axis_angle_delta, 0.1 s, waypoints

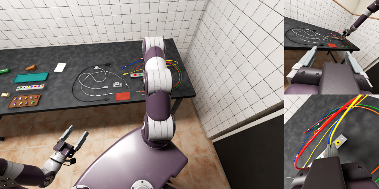R 463 -571 100, 40 -59 -70, -91 -37 -20, 2. L 361 86 160, 43 -90 -7, -88 -44 19, 94. Camera -5 -47 817, 40 -36 -84, -66 -75 0

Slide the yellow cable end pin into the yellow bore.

right position: -0.3 -1.8 -0.7; rotation: -0.84 0.21 0.51 9.8; gripper: 0.0
left position: 0.0 0.0 0.0; rotation: -0.56 -0.82 -0.06 0.1
